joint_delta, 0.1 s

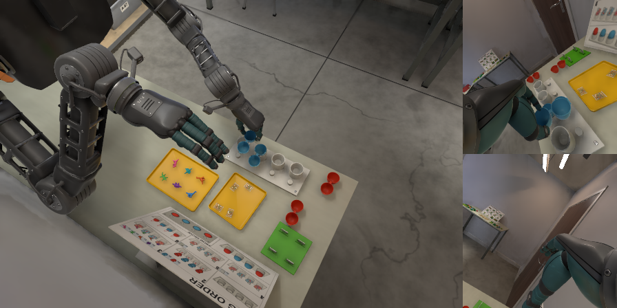R joints 48 13 -26 121 3 -98 30, 587 -118 521, 50 1 -87, 87 0 50, 96, tips 15 -12 123, 21 106 124, 4 106 125, -13 107 122. L joints 14 22 -32 106 4 -75 37, 531 147 120, 0 0 -100, -100 -1 0, 22, tips 15 -21 124, 15 -72 125, 6 -44 66, -10 -42 58. Torso joints 469. Base. Camera 802 -288 995, -29 35 -89, 85 53 -7

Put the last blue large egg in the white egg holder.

R499500499502500498501500t500500500 L498501500502500499500485t500493499i501506499m500500500r500500500 B553501499
